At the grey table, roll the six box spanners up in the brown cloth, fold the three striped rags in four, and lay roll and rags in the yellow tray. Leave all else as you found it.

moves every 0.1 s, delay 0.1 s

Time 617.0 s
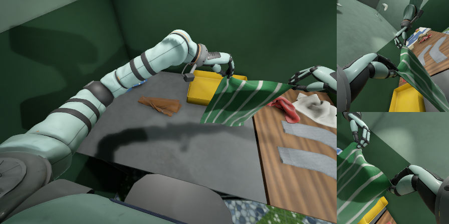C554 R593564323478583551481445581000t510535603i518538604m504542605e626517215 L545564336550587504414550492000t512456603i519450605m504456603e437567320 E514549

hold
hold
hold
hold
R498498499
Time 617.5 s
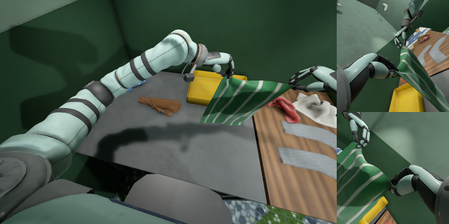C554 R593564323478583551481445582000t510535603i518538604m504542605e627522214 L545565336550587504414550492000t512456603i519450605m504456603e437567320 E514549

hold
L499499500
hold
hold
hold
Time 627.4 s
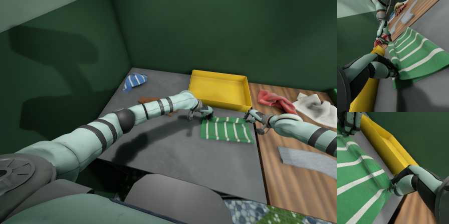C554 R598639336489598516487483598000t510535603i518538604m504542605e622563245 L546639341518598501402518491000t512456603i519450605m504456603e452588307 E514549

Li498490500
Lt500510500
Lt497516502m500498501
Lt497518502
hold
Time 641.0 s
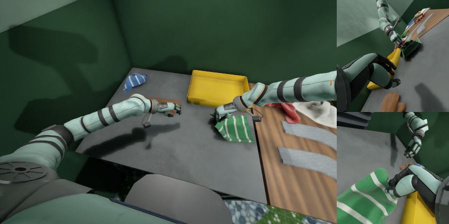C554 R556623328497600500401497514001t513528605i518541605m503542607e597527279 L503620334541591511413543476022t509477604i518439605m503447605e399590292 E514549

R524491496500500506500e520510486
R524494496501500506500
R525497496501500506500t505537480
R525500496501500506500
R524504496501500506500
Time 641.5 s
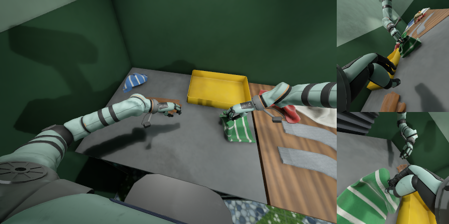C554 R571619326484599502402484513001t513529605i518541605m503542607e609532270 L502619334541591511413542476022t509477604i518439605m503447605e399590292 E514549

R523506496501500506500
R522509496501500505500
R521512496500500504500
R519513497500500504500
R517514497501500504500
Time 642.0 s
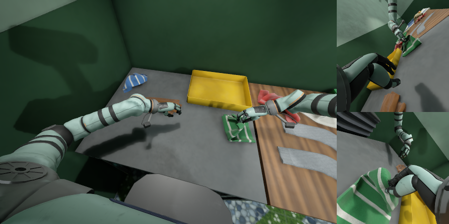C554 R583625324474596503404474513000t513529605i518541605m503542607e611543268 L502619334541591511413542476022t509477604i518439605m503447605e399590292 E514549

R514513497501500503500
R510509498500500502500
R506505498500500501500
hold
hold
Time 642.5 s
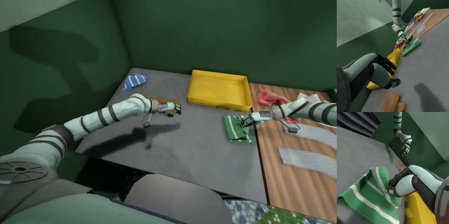C554 R589631323469595503406469513000t513529605i518541605m503542607e611550268 L502619334541591511413542476022t509477604i518439605m503447605e399590292 E514549

hold
hold
R501500499500500498500
R503502499500501496500
R505504498499502493500
R506507497498503489500
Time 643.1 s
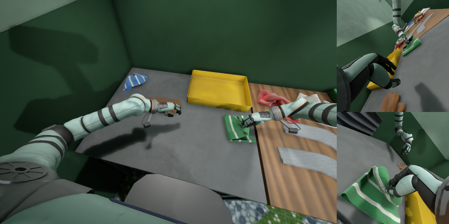C554 R590631324472596504405472513000t513529605i518542605m503542607e611549268 L502619334541591511413542476022t509477604i518439605m503447605e399590292 E514549

R507508498498503486500
R507508498498503485500
R505508498498503486500t505537480
R503506498498503488500e497494504
R501504499498502491500e497497503
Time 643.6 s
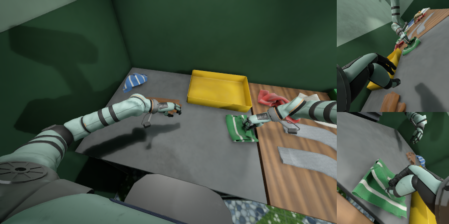C554 R595637323499600500402499520000t513528605i518541605m503542607e610543269 L502619334541591511413542476022t509477604i518439605m503447605e399590292 E514549

R500502499499501494500
hold
R500499499500500499500
hold
R499498499
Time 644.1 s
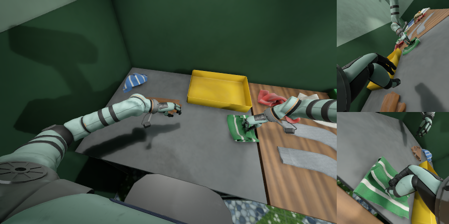C554 R595638323506600498403507522000t513528605i518541605m503542607e610542270 L502619334541591511413542476022t509477604i518439605m503447605e399590292 E514549

Rt505537481
Rt503527488i498486492m501493494
R500498498t501507497i500503499m500507498
Rt500493500i500515501m500516499
Rt500490500i499515500m499515500
Rt500487500i499515499m500513500
Rt500494500i500507500m500505500
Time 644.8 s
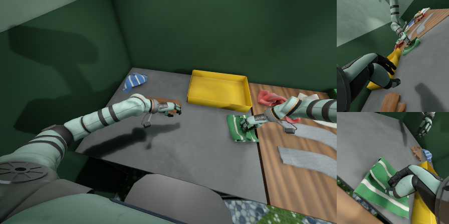C554 R595638322506600498403507522016t513525604i518553606m503555605e610542269 L502619334541591511413542476022t509477604i518439605m503447605e399590292 E514549

Ri500502500m500501500
Rm500499500
R501498499
R502498499
R502497499
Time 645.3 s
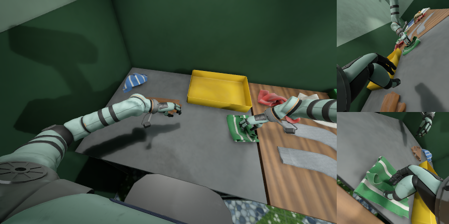C554 R596638322506600498403507522027t513519604i517559605m503559605e610542269 L502619334541591511413542476022t509477604i518439605m503447605e399590292 E514549

R502495498
R502493498
R502492498
R503490498e503498497
R503488499e504498495
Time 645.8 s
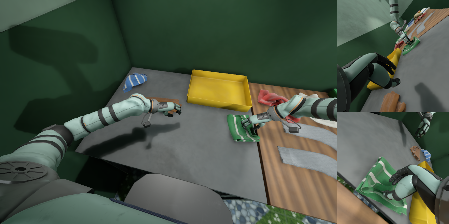C554 R597636322506600498403507522027t513519604i517559605m503559605e611540268 L502619334541591511413542476022t509477604i518439605m503447605e399590292 E514549

R502488499
R502489498
R501492499
R501494499
hold
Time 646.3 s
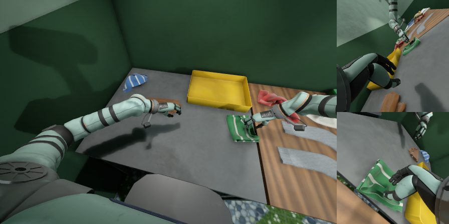C554 R599631322506600498403507522027t513519604i517559605m503559605e612538266 L502620334541591511413542476022t509477604i518439605m503447605e399590292 E514549

hold
hold
R497498500500497498500t500495500i500506500m500506500
R494499501499494495500t500489500i500511500m500511500
R490500501499491492500t500488500i500512500m500512500
R488500501499488491500e490498511
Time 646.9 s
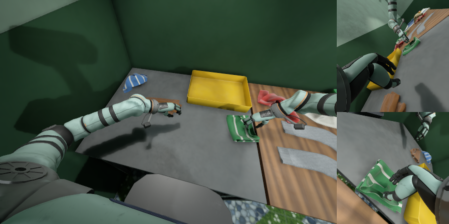C554 R598631322510599498402510517036t513515605i518564606m503564606e611537268 L502620334541591511413542476022t509477604i518439605m503447605e399590292 E514549

R489502501499489492500
R492505501499491493500
R496509500500494495500
R500511500
R503509501500500500500
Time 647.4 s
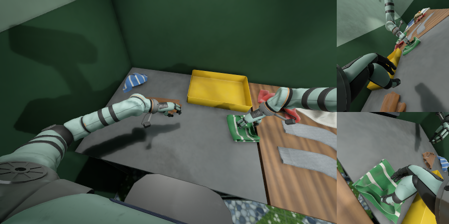C554 R594634323524597500403524499052t513507605i518572605m503572605e606536273 L502619334541591511413542476022t509477604i518439605m503447605e399590292 E514549

R506506502
R508502503
R509499505
R510498506
R511498506
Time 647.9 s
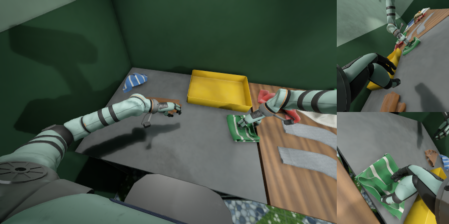C554 R597637325524597499403524499053t513507605i518572605m503572605e605541274 L502619334541591511413542476022t509477604i518439605m503447605e399590292 E514549

R511498506
R510498506
R510498506
R510498506
R510497506
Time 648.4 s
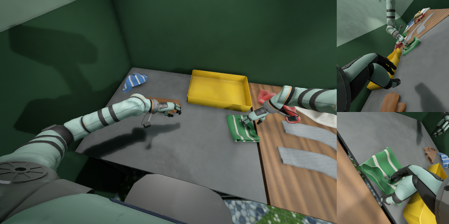C554 R604637329524597499403524499053t513507605i518572605m503572605e603546275 L502619334541591511413542476022t509477604i518439605m503447605e399590292 E514549

R510497506
R510497506
R509497506
R509495505
R508491504
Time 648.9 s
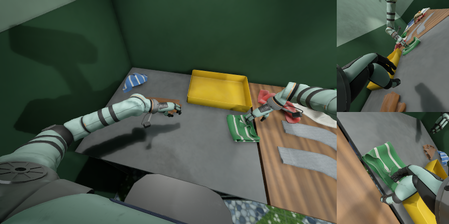C554 R609636333524597499403524499053t513507605i518572605m503572605e600552278 L502619334541591511413542476022t509477604i518439605m503447605e399590292 E514549

R506484501
R506478499
R505479498
R502484498
R501491498
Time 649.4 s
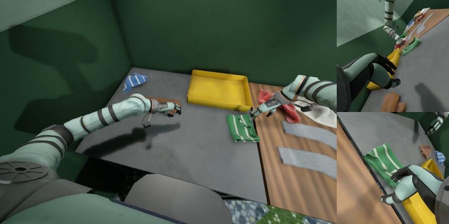C554 R614628335524597500403524500053t513507605i518572605m503572605e600548278 L502619334541591511413542476022t509477604i518439605m503447605e399590292 E514549

R500496498
R499498498
hold
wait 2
R499498497
hold
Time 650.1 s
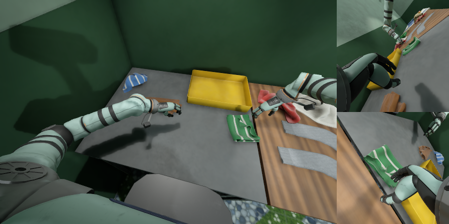C554 R614627335524597500403524499053t513507605i518572605m503572605e601548278 L502619334541591511413542476022t509477604i518439605m503447605e399590292 E514549

R499498498
hold
hold
R491500495
R481502490e510488493
R471504486
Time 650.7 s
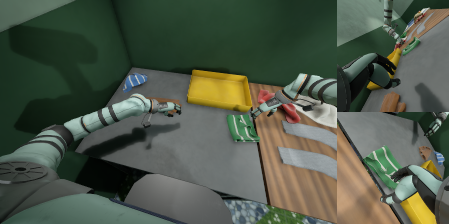C554 R611627333524597499403524499053t513507605i518572605m503572605e602546277 L502619334541591511413542476022t509477604i518439605m503447605e399590292 E514549

R464506484
R463507483
R467507485
R478510490
R489512494
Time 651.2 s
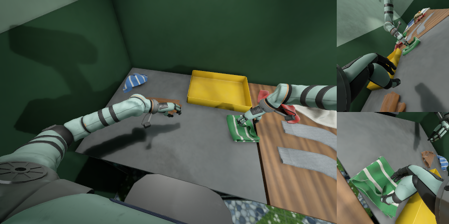C554 R594632326524597500403524500053t513507605i518572605m503572605e606538273 L502620334541591511413542476022t509477604i518439605m503447605e399590292 E514549

R496513497
R501511500
R504507501
R507502503
R508500504
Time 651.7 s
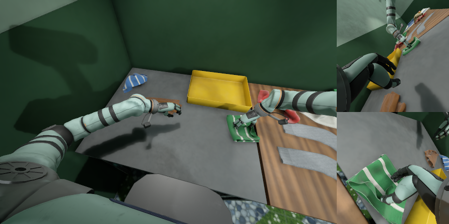C554 R594639326524597499403524499053t513507605i518572605m503572605e605543274 L502620334541591511413542476022t509477604i518439605m503447605e399590292 E514549

R508499505
R508498505
R509498504
R509498504
R508498504
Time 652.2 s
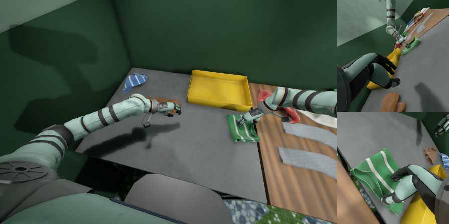C554 R598639329524597499403524499053t513507605i518572605m503572605e604546275 L502620334541591511413542476022t509477604i518439605m503447605e399590292 E514549

R508498505
R509498505
R509498504
R508498504
R508497504
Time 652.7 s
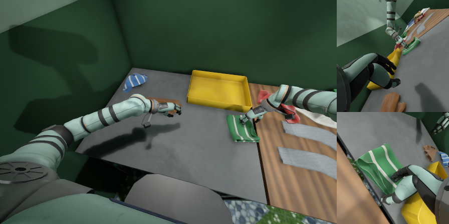C554 R603639332524597499403524499053t513507605i518572605m503572605e602550276 L502620334541591511413542476022t509477604i518439605m503447605e399590292 E514549

R509497504
R508497505
R508497505
R509498505
R507497504
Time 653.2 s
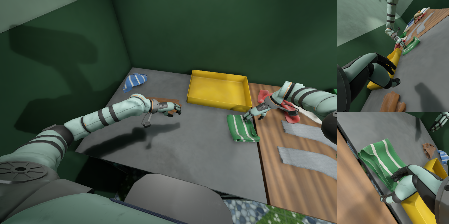C554 R609638336524597499403524499053t513507605i518572605m503572605e597557279 L502620334541591511413542476022t509477604i518439605m503447605e399590292 E514549

R503496501
R501496499
R500496498
hold
hold
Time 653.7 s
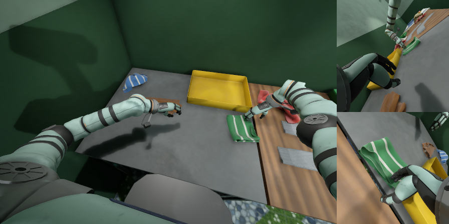C554 R610637337524597500403524499053t513507605i518572605m503572605e590565280 L502620334541591511413542476022t509477604i518439605m503447605e399590292 E514549

hold
R499495496500501501500t500506500i500495500m500495500e513486498 L499497502500498501500t504506501i500498500m500491500
R499490495500502502500 L497494506500496501500
R497483493501504503500i500495500m500495500 L494491511500492501500i500499500
R496478491501505504500t500504500m500499500 L492490515500489501500
R495477489500507505500t500512498i500492499m500496499 L491489517501487501500
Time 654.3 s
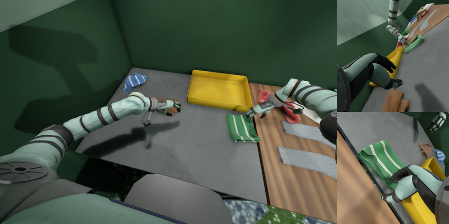C554 R610632336521598499402521504042t513512605i517567605m503567605e601550276 L500617339539591514415541468032t513483605i518438605m503438605e399590291 E514549

R494477488499509507500t500502500i500498500m500498500 L489489519501486501500t500501500
R493478488499511509500t500498500i500501500m500499500 L487491519500486501500
R492480487498512509500i500503500 L487493519499486501500
R493482487498512509500 L488494519500487501500
R493483488498512510500 L488494518500487501500
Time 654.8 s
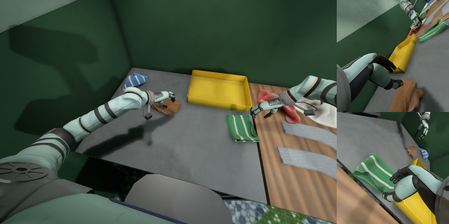C554 R606622330508600495403509521038t513515604i518565605m503565605e610541269 L495613349533592522424539449033t513484605i518438605m503438605e400592290 E514549

R493483487498513510500 L488493518500487501500
R493483487498513510500 L488494518500487501500
R492483487498512510500 L487494518500487501500
R492483488498512509500 L486495518499487501500
R492483488498512509500 L483497518499486501500
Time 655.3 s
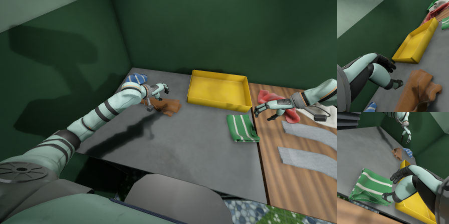C554 R602613324488599493410493544039t513513604i518565605m503565605e618534258 L488611360525593528438538431033t513484605i518438605m503438605e404595290 E514549

R491483489498512509500 L479498517499486501500
R489484489498512508500 L474500516498485501500
R489485489498512508500 L469502516498484501500
R488484489497511508500 L468503516497485501500
R488484490497511508500 L467503517497485502500
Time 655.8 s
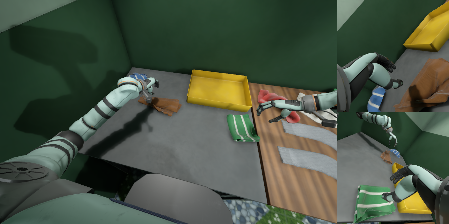C554 R596605318471596494426481564039t513513604i518565605m503565605e623529246 L475611370515594530460534415033t513484605i518438605m503438605e405596289 E514549

R488485490498512508500 L467503517497484502500
R488485490498511508500 L468503516497484501500
R489485490498510507500 L471503514497486501500
R491487491498509506500 L474502513498488502500
R493491493498507505500 L481501510499491501500
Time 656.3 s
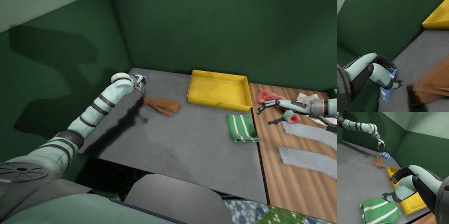C554 R589597313457590498444475579039t513513604i518565605m503565605e626525236 L457614380505596527485527405033t513484605i518438605m503438605e405596290 E514549

R495494496499504503500 L488500506499494500500
R497496498 L494499502499497501500
R499497499500500501500 L498499500500499501500
L500499499
R500499499500500500500
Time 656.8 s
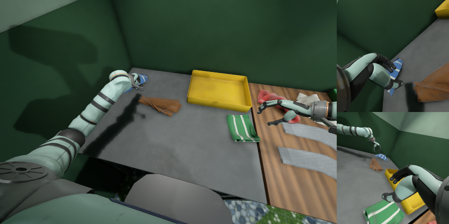C554 R587594312452588499452474584039t513513604i518565605m503565605e627524232 L451615383501597525494525403033t513484605i518438605m503438605e406596291 E514549

hold
hold
L499498499
L498498499
R499499500
hold
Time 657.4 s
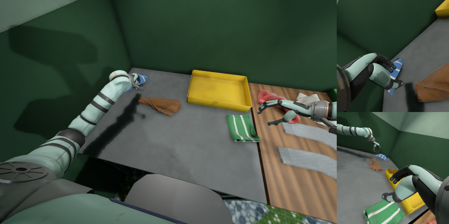C554 R587594312452588499452474584039t513513604i518565605m503565605e627524232 L451614383501597525494525403033t513484605i518438605m503438605e406596291 E514549

hold
R500498499
L497500500
L492503501499499500500
L484506504498498500500
L476510507497497500500
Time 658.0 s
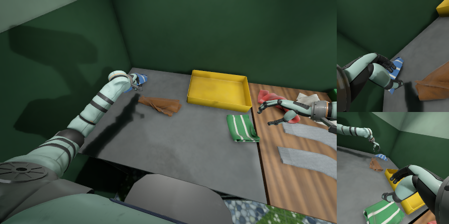C554 R587594312452588499452474584039t513513604i518565605m503565605e626524233 L448616384501597524495524403033t513484605i518438605m503438605e406596291 E514549

L469514508496497499500
L463516510496496499500
L463516510496496500500
L466514509496496501500
L473511507497497500500
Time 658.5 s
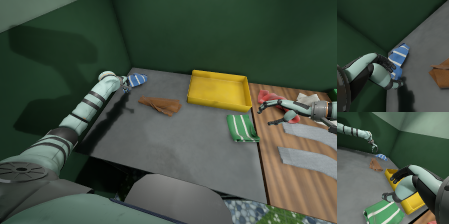C554 R587594312452588499452474584039t513513604i518565605m503565605e627524232 L429626390499599516503516401033t513484605i518438605m503438605e401592291 E514549

L482507504498498500500
L490504501
L496501500
hold
L500498499
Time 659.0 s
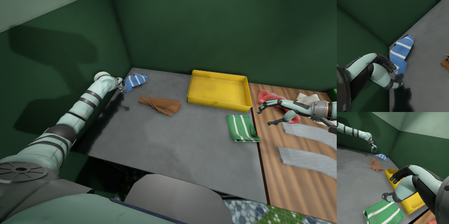C554 R587594312452588499452474584039t513513604i518565605m503565605e627524232 L423628391499599514504514401033t513484605i518438605m503438605e400591292 E514549

hold
L500499500500501501500t500496500i500504500m500504500
L499501501499504502500t501491498m500503499
L499504503499509503500t500497500i500501500m500502500
L499506506500513504500t500495499i500503500m500502500
L498507507499515505500t501487497i500509498m500505499
L497507506499515505500t500498500i500502500m500501500
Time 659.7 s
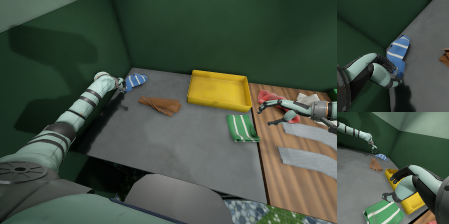C554 R587594312452588499452474584039t513513604i518565605m503565605e627524233 L423631394495599513488512401023t513477604i518442605m503441605e401588295 E514549

L498506506499515505500t499505501i500498500
L498507506499515505500t499509502i500495501
L497507507500516505500
L498506507500516505500
L499507506499513505500
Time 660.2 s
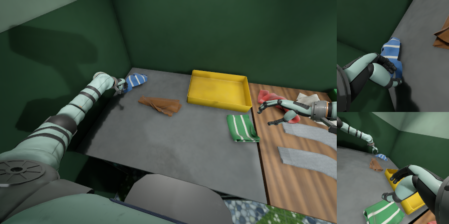C554 R587594312452588499452474584039t513513604i518565605m503565605e627524232 L421636398489598514458508409025t512479605i518442605m503442605e404583301 E514549

L499508505499510504500
L500508504500506502500
L502508503500502501500
L502506503
L502504501
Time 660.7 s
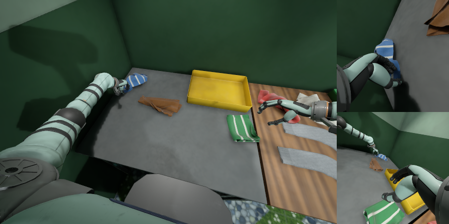C554 R587594312452588499452474584039t513513604i518565605m503565605e627524232 L421641401487598514447505415025t512480605i518442605m503442605e410582305 E514549

L501503500
Lt501498500
hold
Lt502497500
hold
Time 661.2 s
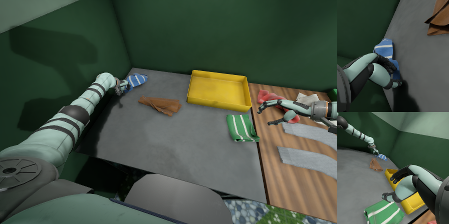C554 R587594312452588499452474584039t513513604i518565605m503565605e626525233 L422642402486598514447504415028t511482605i518442605m503442605e412582308 E514549

L499503498t502493500i500504500m500505500
hold
L498503498i500504500m500505500
L498503498t502492499i500505500m500505500
L498503498t501492499m500505500
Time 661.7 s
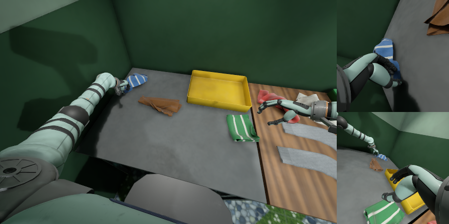C554 R587594312452588499452474584039t513513604i518565605m503565605e626525233 L422642402486598514447504415021t511480605i518445605m503447605e412582307 E514549

L498503498i500505500m500505500
L498503497t501493500i500505500m500505500
Lt502494500i500505500m500505500
L498503497t502494500i500506500m500505500
L498503497t502493500i500506500m500505500
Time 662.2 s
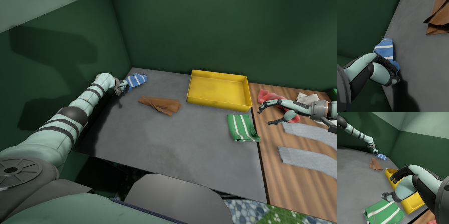C554 R587594312452588499452474584039t513513604i518565605m503565605e626525233 L421642401486598514447505415008t511474605i517452606m503455605e411582306 E514549

L498503497t501492500i500506500m500505500
L497503497t501493500i500503500m500505500
L497503496t500492500i500501499
Li500505499m500503499
Lt502482493i499515494m501508496
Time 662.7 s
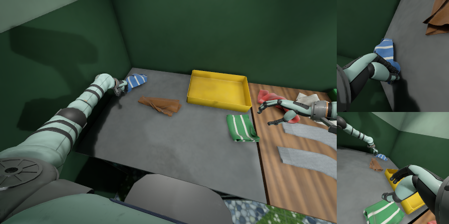C554 R587594312452588499452474584039t513513604i518565605m503565605e626525233 L421641401486598515447505415000t512467606i518454606m503458607e410583305 E514549

Lt504468485i497524488m502514492
Lt505460478i496529484m502517490
hold
Li495528484
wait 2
L499502498
